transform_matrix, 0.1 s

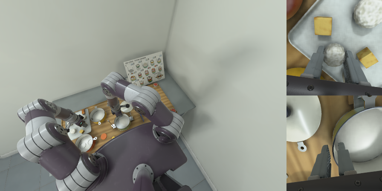R 379 10 60, 0 0 -100, -100 3 0, 18. L 448 320 34, 0 0 -100, 81 58 0, 40. Base. Camera 5 -29 884, 47 -24 -85, -45 -89 0
right matrix: -0.030 -1.000 -0.004 0.379 -1.000 0.030 -0.001 0.010 0.001 0.004 -1.000 0.060; gripper: 0.018
left matrix: -0.580 0.815 -0.003 0.448 0.815 0.580 -0.002 0.320 0.000 -0.003 -1.000 0.034; gripper: 0.040
base: 0.000 0.000 0.000

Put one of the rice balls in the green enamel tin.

right matrix: -0.034 -0.999 -0.004 0.379 -0.999 0.034 -0.002 0.010 0.002 0.004 -1.000 0.074
left matrix: -0.580 0.815 0.000 0.447 0.815 0.580 -0.005 0.318 -0.004 -0.003 -1.000 0.050; gripper: 0.039
